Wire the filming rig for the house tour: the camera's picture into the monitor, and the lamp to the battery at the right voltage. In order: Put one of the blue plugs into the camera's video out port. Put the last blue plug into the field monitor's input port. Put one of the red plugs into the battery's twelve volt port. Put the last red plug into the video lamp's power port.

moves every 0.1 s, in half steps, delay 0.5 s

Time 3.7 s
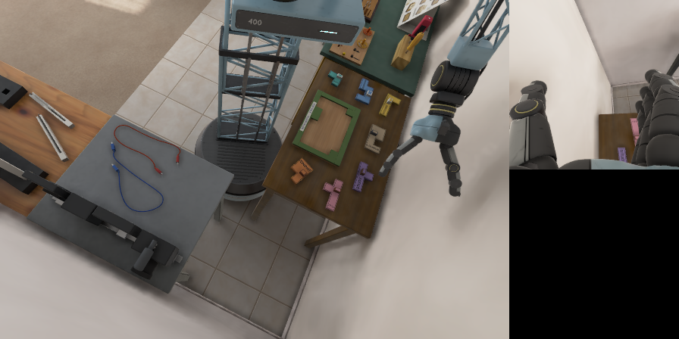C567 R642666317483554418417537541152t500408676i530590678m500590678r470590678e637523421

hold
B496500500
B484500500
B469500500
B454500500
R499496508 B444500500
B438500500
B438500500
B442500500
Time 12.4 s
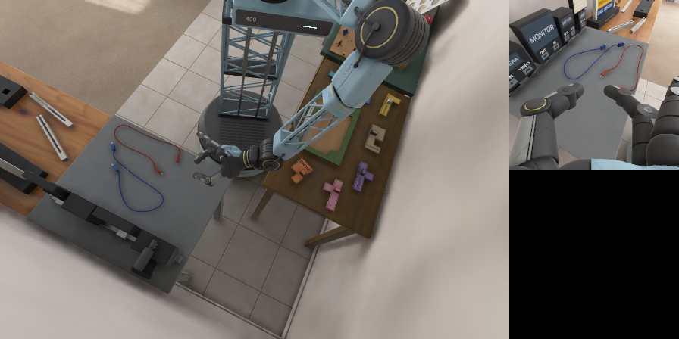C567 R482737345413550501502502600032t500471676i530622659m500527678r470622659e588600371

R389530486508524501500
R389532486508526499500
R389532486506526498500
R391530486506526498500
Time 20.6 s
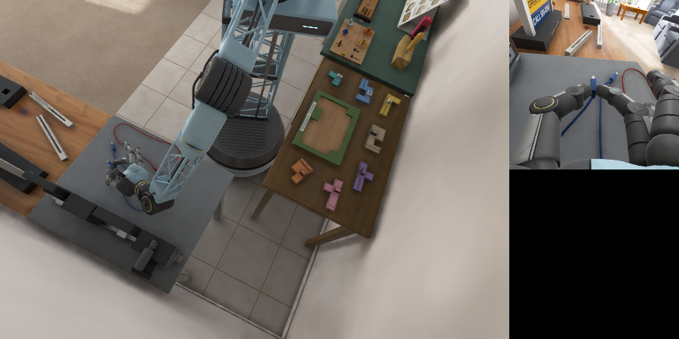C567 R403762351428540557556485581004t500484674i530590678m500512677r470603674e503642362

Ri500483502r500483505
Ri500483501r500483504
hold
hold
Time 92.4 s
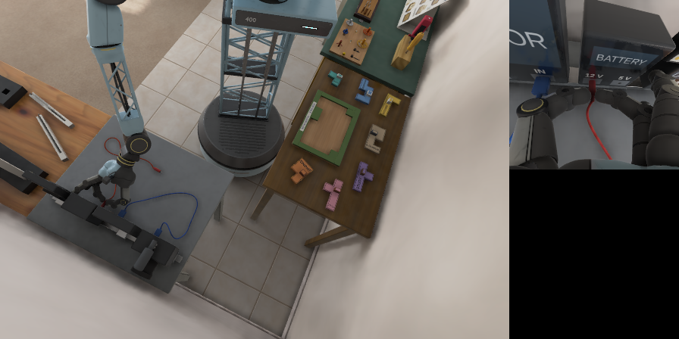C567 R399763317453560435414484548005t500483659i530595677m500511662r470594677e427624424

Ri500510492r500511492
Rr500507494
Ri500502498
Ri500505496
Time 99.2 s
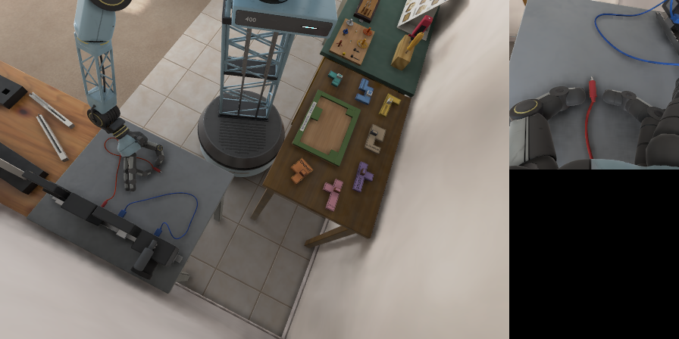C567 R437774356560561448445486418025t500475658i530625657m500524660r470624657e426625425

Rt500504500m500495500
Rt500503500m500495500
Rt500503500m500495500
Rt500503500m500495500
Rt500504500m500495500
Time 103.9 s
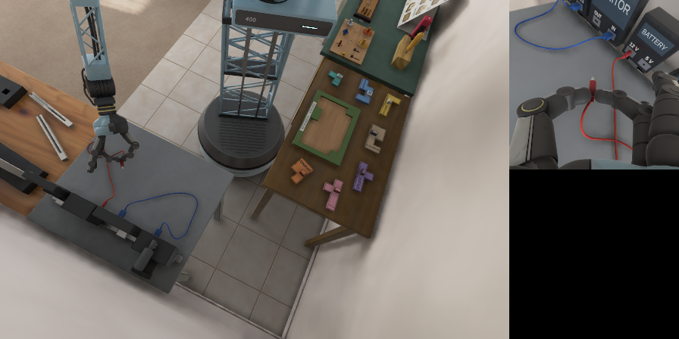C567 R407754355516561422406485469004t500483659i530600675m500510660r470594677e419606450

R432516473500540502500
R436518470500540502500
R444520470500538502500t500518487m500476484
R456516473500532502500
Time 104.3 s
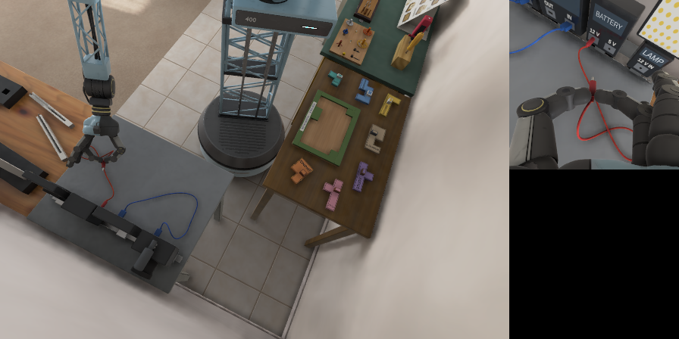C567 R391755353494561421401485497004t500483659i530600675m500510660r470594677e417610457

R471510480500522504500
R487504489
R496502496500504502500
hold
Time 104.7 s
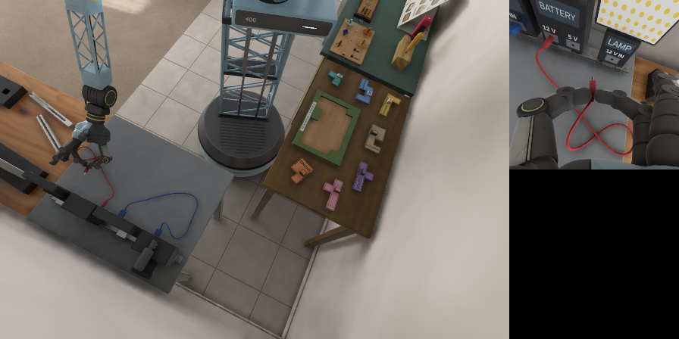C567 R377758348473561426404485523004t500483659i530600675m500510660r470594677e418613449

hold
hold
R499500492
R495504484
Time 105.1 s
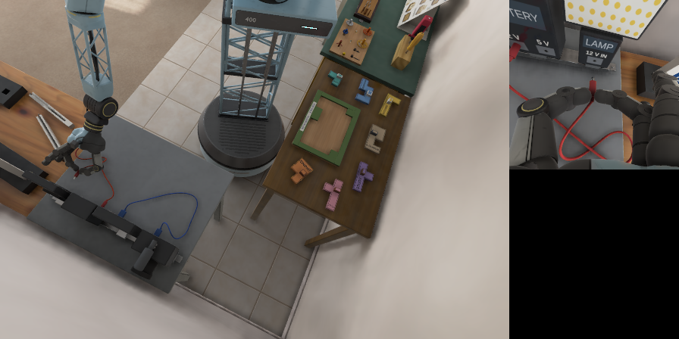C567 R371761344461561431409485537004t500483659i530600675m500510660r470594677e421615438

R488508469502502502500
R483512459
R484508465
R491506481
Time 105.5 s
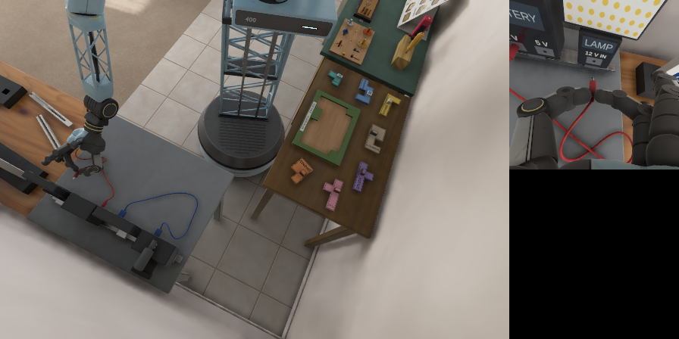C567 R370761344461561431409485538004t500483659i530600675m500510660r470594677e421615438

hold
hold
hold
hold
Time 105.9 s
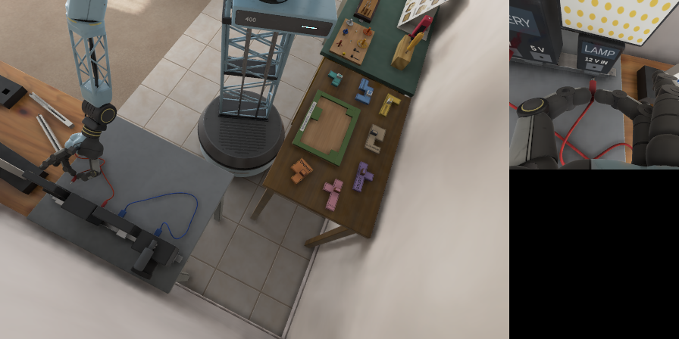C567 R368762339460561432409484539004t500483659i530600675m500510660r470594677e423618433

hold
R498500498498502498500
R496500494
R495500492
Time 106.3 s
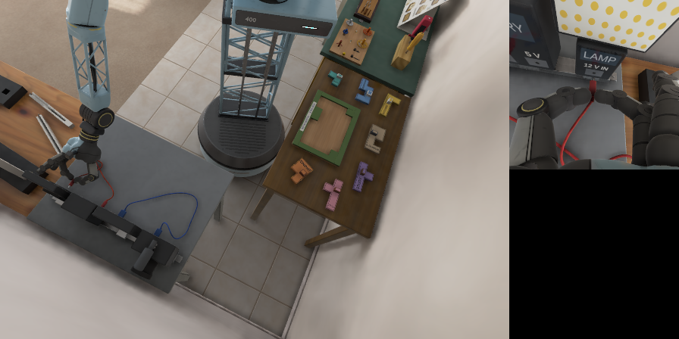C567 R367763337460561432409483539004t500483659i530600675m500510660r470594677e423619432

R495500490
R497500490
R497500490
R495498490
R495498492
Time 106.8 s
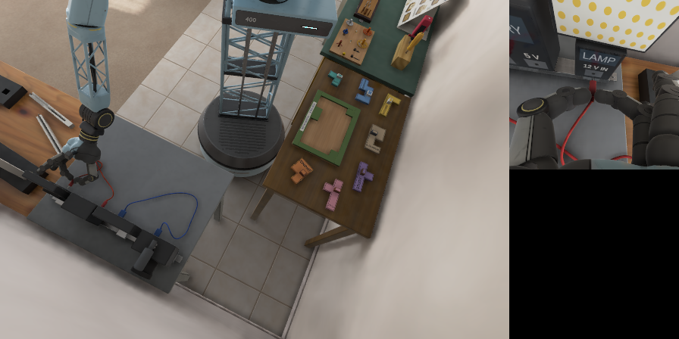C567 R366763336460561432410485540004t500483659i530600675m500510660r470594677e423620433

R502500502
hold
R502500504
hold
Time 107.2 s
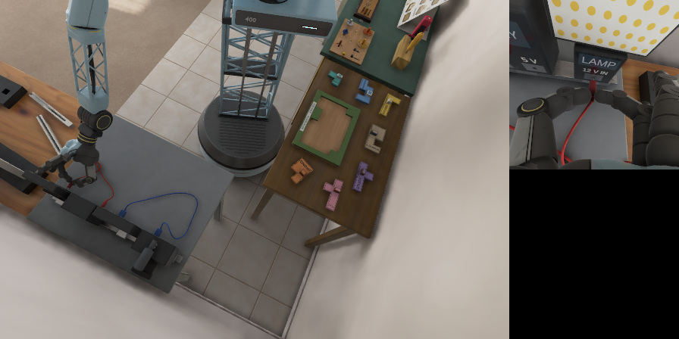C567 R366764334460561432409485540004t500483659i530600675m500510660r470594677e423621432

hold
hold
hold
R500498500
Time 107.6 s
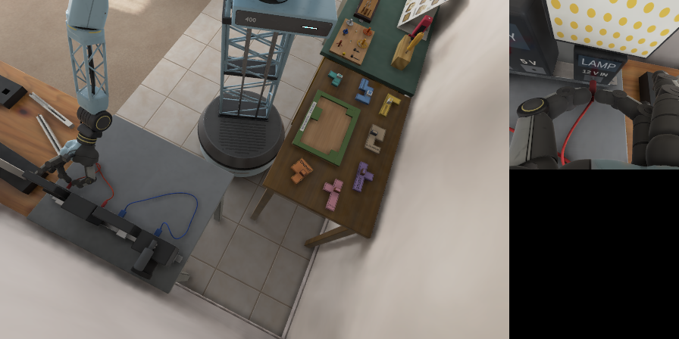C567 R365764334460561432410485540004t500484659i530600675m500511660r470594677e423621432

hold
R498498498
R498500496
hold
R498498496
R498498496
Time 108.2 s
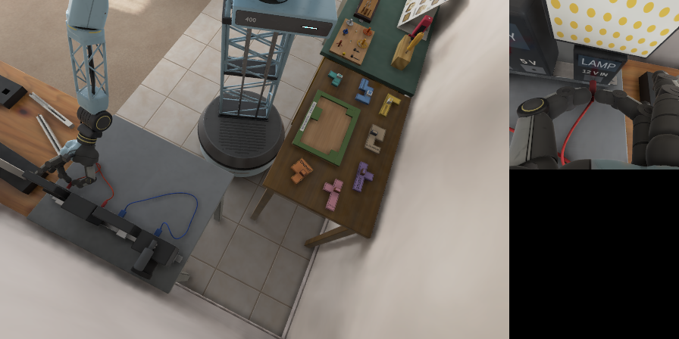C567 R365763334460561432410485540004t500484659i530600675m500511660r470594677e423621432

hold
R496500494t500518486m500476485
hold
R496498494
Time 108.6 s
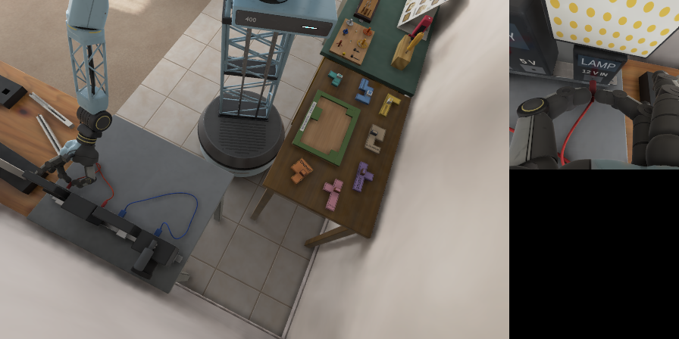C567 R365764334460561432410485540004t500484659i530600675m500511660r470594677e423621432

R499498492
hold
R499500490
R497498492t500517488m500474482
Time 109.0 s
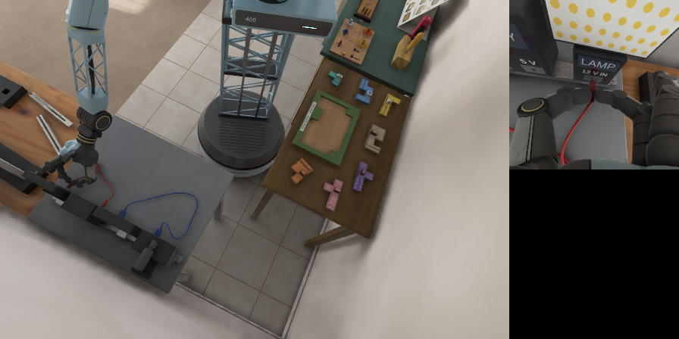C567 R365763334460561432409485540004t500484659i530600675m500511660r470594677e423622432

R497498492
R497498490
R495498490
R500500500500500500500t500516490
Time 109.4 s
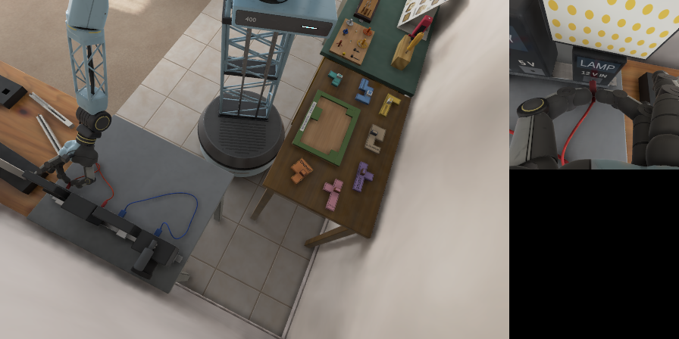C567 R365763333460561432410485540004t500484658i530600675m500511661r470594677e423622432

hold
hold
R500498498
hold
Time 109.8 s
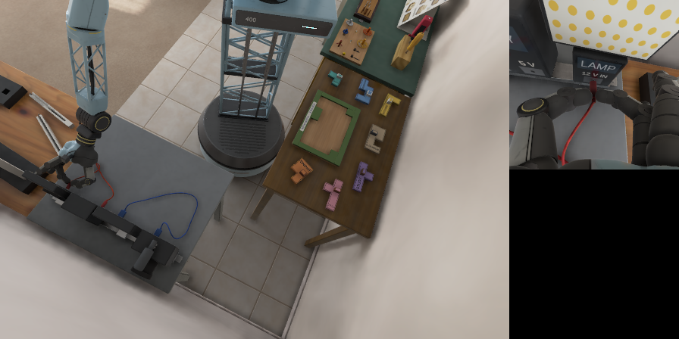C567 R365764333460561432410485540004t500485657i530600675m500512662r470594677e423622431

hold
Rt500515491m500475483
R500498498t500507496m500488493
Rt500499500m500499500
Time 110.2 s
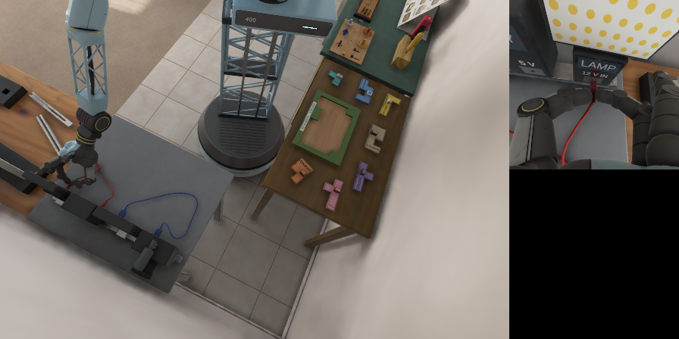C567 R365764333460561432410485540004t500485658i530600675m500512662r470594677e423622431

Rm500501500
Rt500499500
Rt500499500m500502500
Rt500497500m500503500
Rt500494500i500505497m500507500r500506497
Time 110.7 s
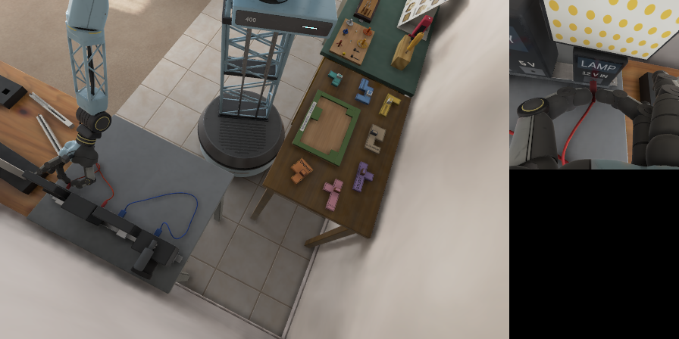C567 R365764333460561432410485540004t500485658i530600675m500512662r470594677e423622431

Rt500493500i500514491m500508499r500517491
Rt500495500i500515491r500517491
Rt500498500i500515490m500503499r500516490
Ri500513490r500512491
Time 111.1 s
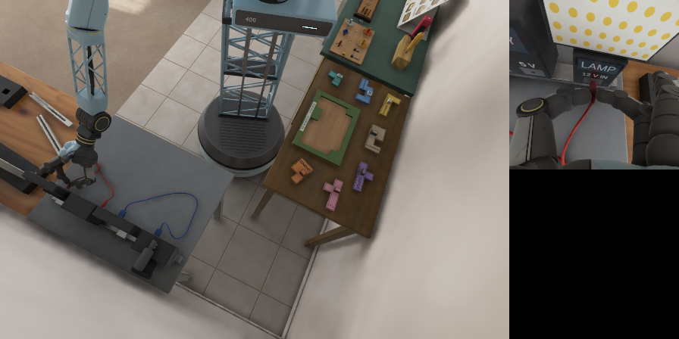C567 R365763333460561432410485540006t500483658i530600675m500513662r470594677e423622431

R500500500498500500500m500500499r500510492
R500504500492504499500t500501500i500506495r500509492
R500510502486510499500i500503497
R502514500480512499500
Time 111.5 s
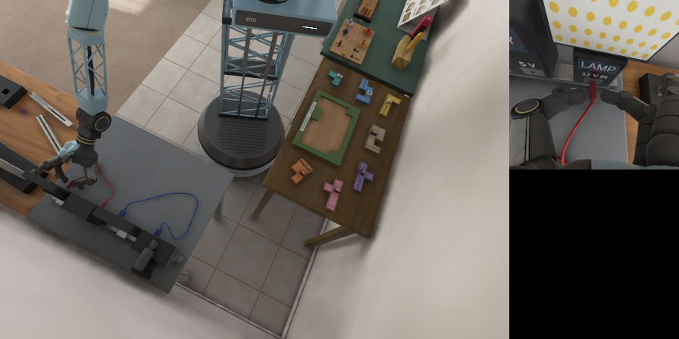C567 R365763333460561432410485540020t500477658i530613667m500520661r470610669e423622431

R502514500478514498500
R500510500482510499500
Rr500501500
hold
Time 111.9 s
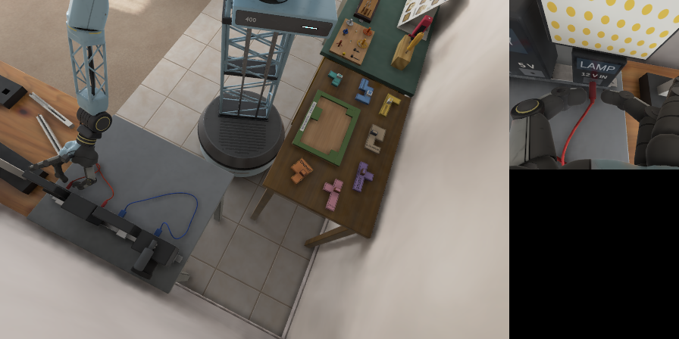C567 R365763333459560431410486541020t500477658i530623659m500520660r470621660e423623432

hold
hold
Rt500502500m500498500
Rt500505500m500495500
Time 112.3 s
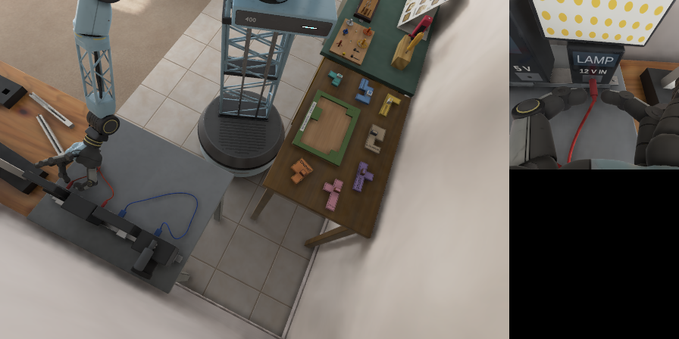C567 R365766333454551427414493550019t500478657i530624657m500520660r470624657e421630435

hold
Rm500495500
Rt500503500m500495500
Rt500498500m500495500
Rt500502498i500499501m500494497r500499501
Rt500508495i500493506m500486491r500495504
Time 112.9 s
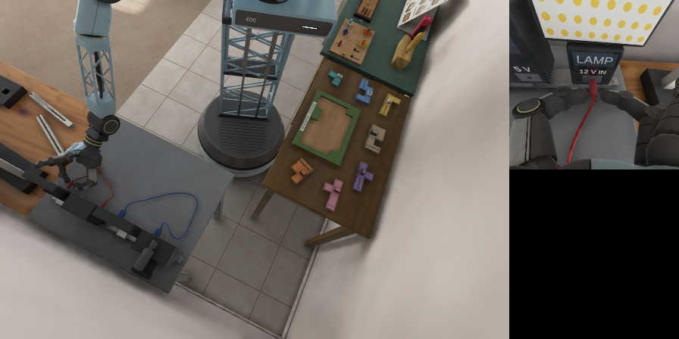C567 R365766333454550427414493550018t500479657i530624657m500520660r470625657e421630435

Rt500515491m500479485r500493506
Rt500515491i500492506m500479485r500493506
Rt500516491i500492506m500478486r500492506
Ri500492506r500492506
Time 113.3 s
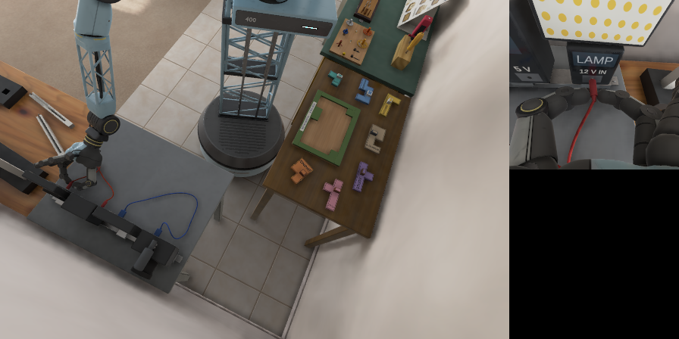C567 R365766333454550427414493550009t500482658i530624657m500514660r470625657e421630435

Ri500492505r500492506
Ri500492505r500492505
Ri500492505r500492505
Ri500492505
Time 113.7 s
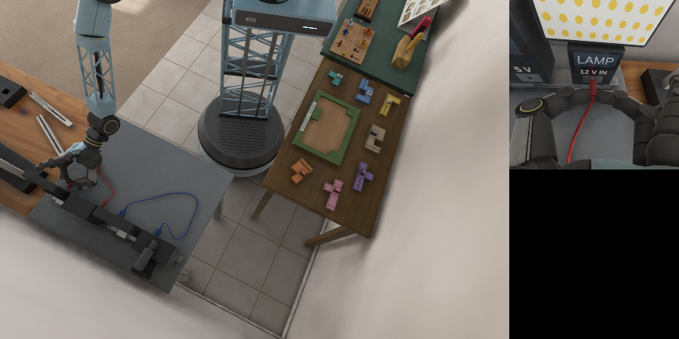C567 R365766332454550427414493550005t500483657i530618663m500512658r470619662e421631435

R498500500i500492505r500494503
R496500496
R495498492i500497501r500495502
R493498487r500495502
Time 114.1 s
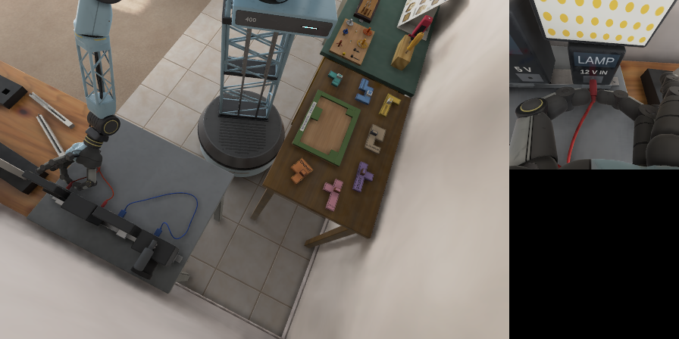C567 R365766332454550427414493550005t500483657i530608669m500512659r470610669e421631435

R489498485m500477486r500495502
R489498483i500497501r500496502
R489498483
R487496479
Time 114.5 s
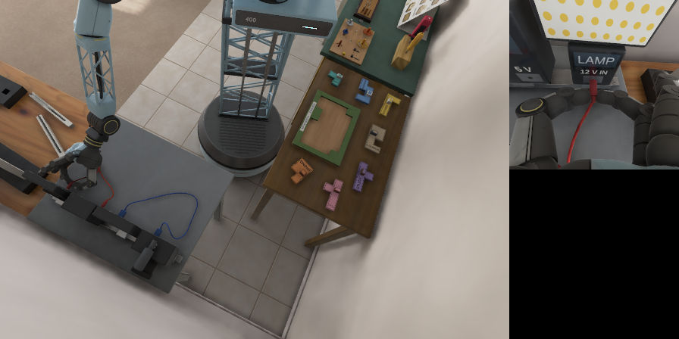C567 R365766332454551427414493550005t500483657i530599675m500512659r470601673e421631435

R485496479
hold
hold
R491496489
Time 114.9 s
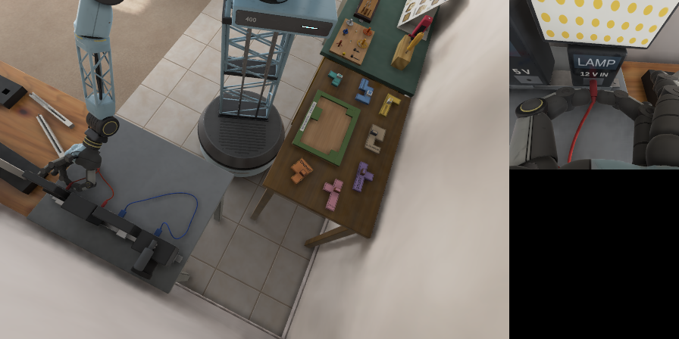C567 R364766331454551427413493550005t500484656i530597675m500512658r470596676e421631435

R496496498
R500496504
R501496508
R504498506
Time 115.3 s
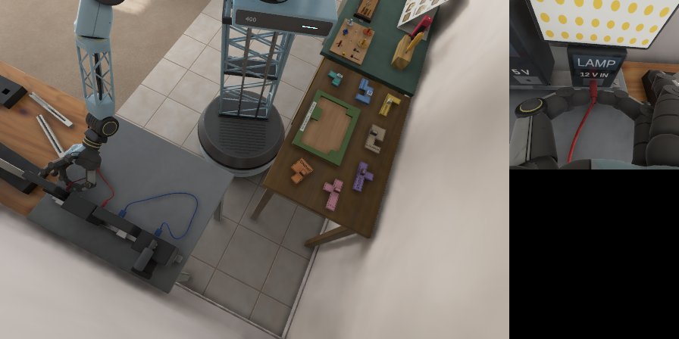C567 R364766331454551427413493549005t500483656i530595676m500512658r470595676e421632435

hold
hold
hold
R500498500
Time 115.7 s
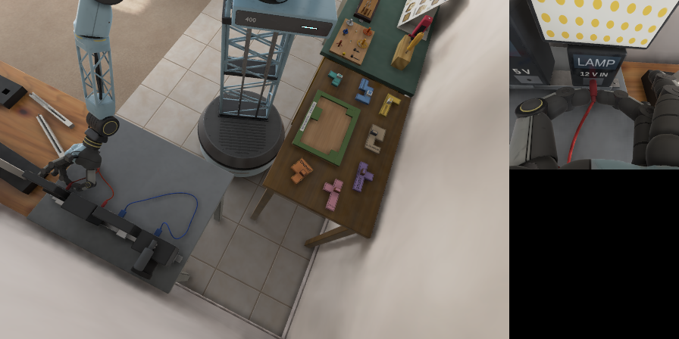C567 R364766331454550427413493550005t500483656i530595676m500512658r470595676e421631435

hold
hold
R500500502
R500500500
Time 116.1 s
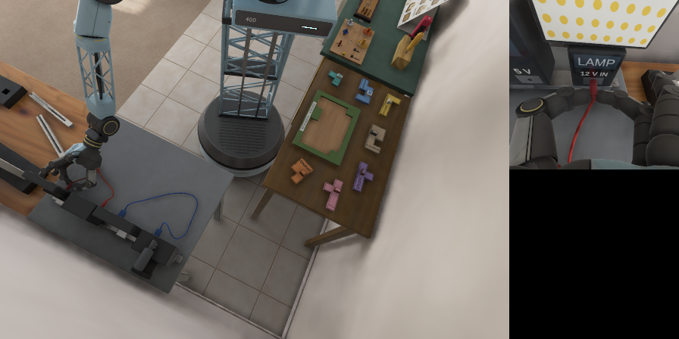C567 R365766332454550427414493550005t500484657i530595676m500512659r470595676e421631435

hold
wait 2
Rt500511494m500483490
Rt500503499m500494498
Rt500499500m500499500
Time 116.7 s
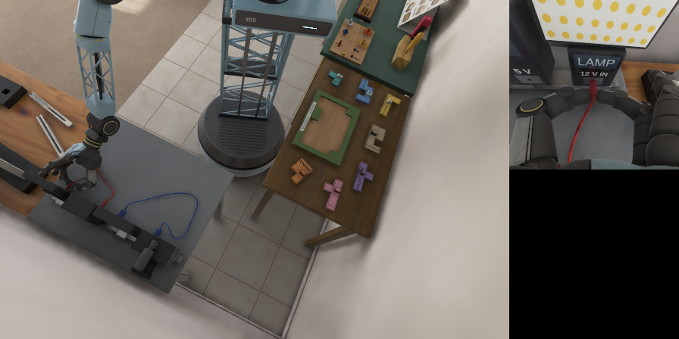C567 R365766332454550427414493550005t500484657i530595676m500512659r470595676e421631435

Rm500501500
Rt500499499
hold
Rt500497499m500502499
Rt500493501i500511494m500508500r500511494
Rt500492501i500519489m500510500r500519490
Rt500496501i500520488m500507501r500520488
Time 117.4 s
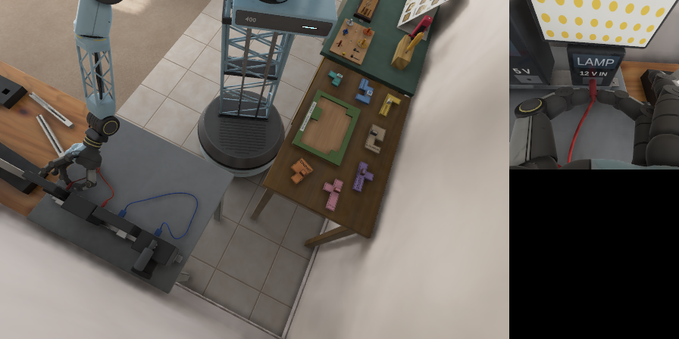C567 R364766332454550427414493550009t500481657i530595676m500514660r470595676e421631435

Rt500499500i500518488m500502500r500516489
Rt500501500i500513491m500499500r500506495
Rr500506495
Ri500504497
Rr500506495
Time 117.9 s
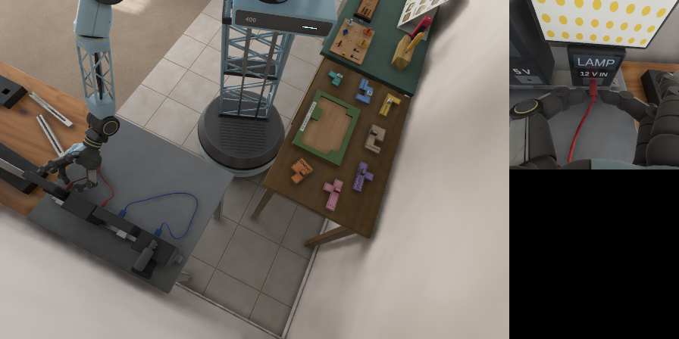C567 R365766332454550427414493550023t500475658i530608669m500521659r470609669e421631435

Ri500502498r500506495
Rr500504497
Rm500501500r500505496
R502496504t500496500m500505500r500505496
R501494508t500493500m500508500r500505495
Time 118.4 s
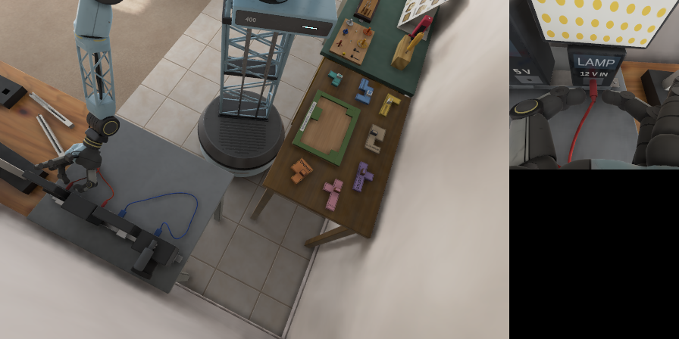C567 R365766332454550427414493550023t500476658i530623658m500522659r470615665e421631435

R509478515t500489501m500511501r500504496
R519458519502498498500t500490501m500509500r500504496
R539440519506494494500m500506500r500503497
R561436518513488491500m500503500
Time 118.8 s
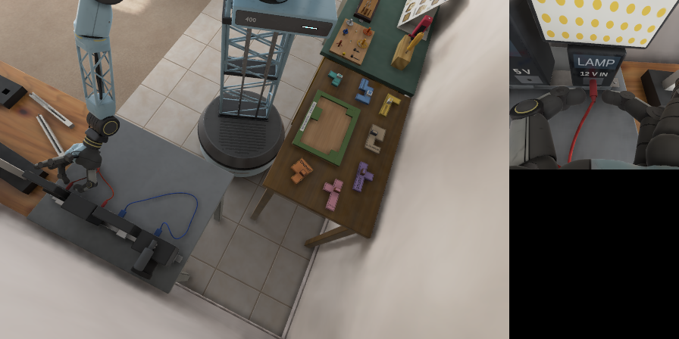C567 R365766332454550427414493550023t500476658i530625657m500522659r470620661e421631435

R581440514517482489500t500498499
R590444510519480487500r500503497
R594444506519478485500r500503497
R596444507519478485500r500503497
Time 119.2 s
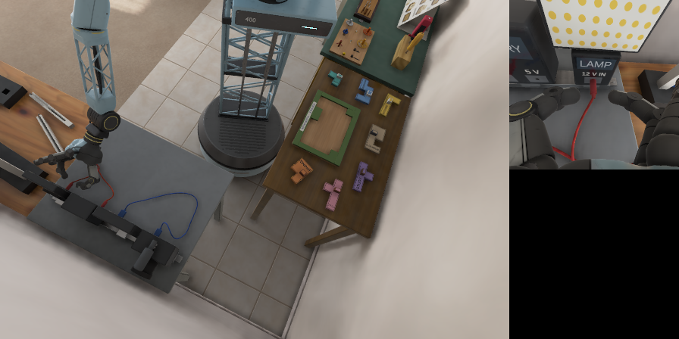C567 R367761335455551427413493549044t500466658i530625657m500533660r470620661e421626436

R590448506519478487500r500503497
R580456506519480487500
R558468502515486491500
R532482502509492493500
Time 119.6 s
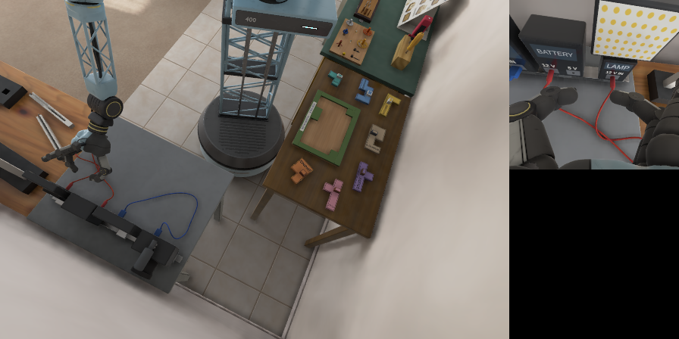C567 R383749337467562429408495539048t500463658i530625657m500534660r470618663e423606438

R514494499r500506495
hold
R502498498
Rr500505496
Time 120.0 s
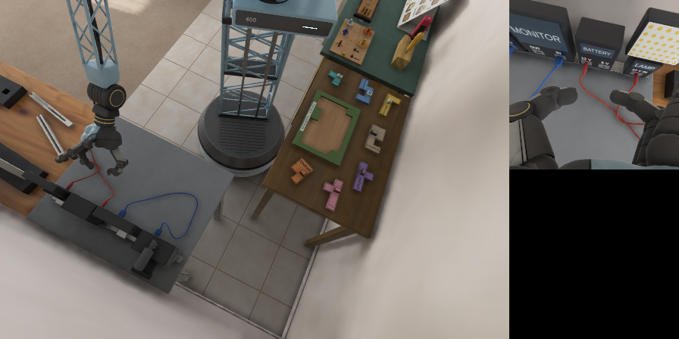C567 R400740339481573434403499526048t500463657i530625657m500534660r470616665e427590440

Rr500505496
Rr500505496
R500500500r500504496
Rr500503497
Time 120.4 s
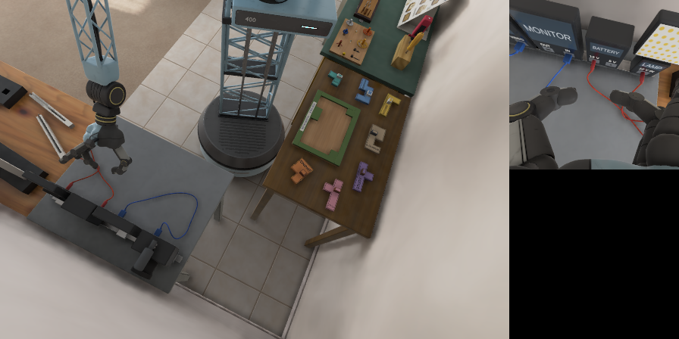C567 R403738339484575435403500524048t500463657i530625657m500534660r470618663e428587441

hold
hold
hold
hold
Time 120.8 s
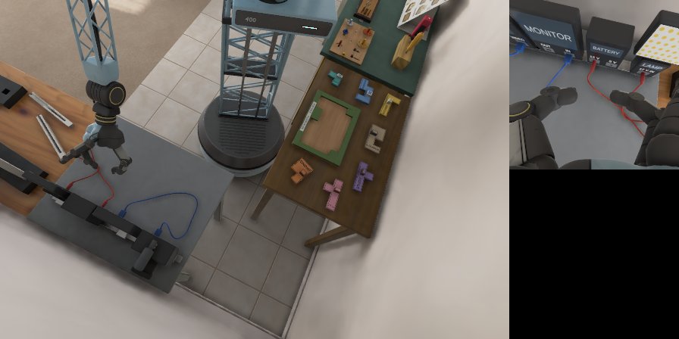C567 R403738339484574435403500524048t500463657i530625657m500534660r470622659e427587441

hold
hold
hold
hold
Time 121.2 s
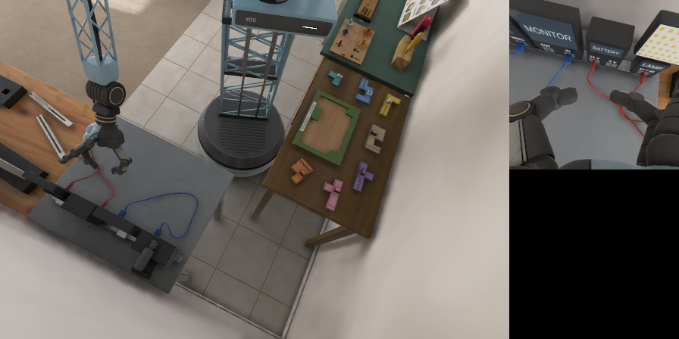C567 R403738339484574435403500524048t500463657i530625657m500534660r470624657e427587441

hold
hold
hold
hold
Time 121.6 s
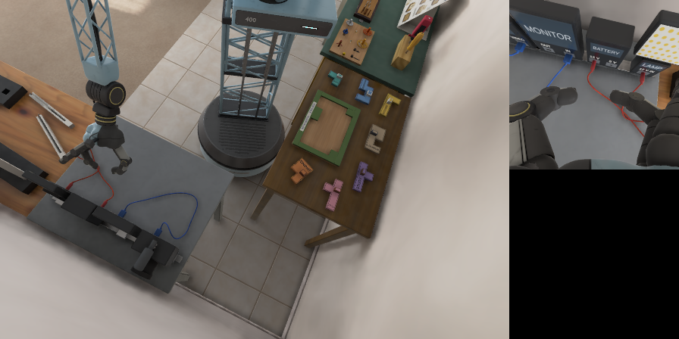C567 R403738339484574435403500524048t500463657i530625657m500534660r470625657e427587441

hold
hold
hold
hold
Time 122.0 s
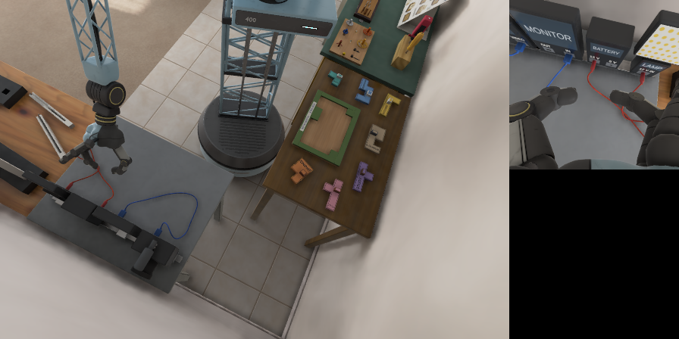C567 R403738339484574435403500524048t500463657i530625657m500534660r470625657e427587441

done
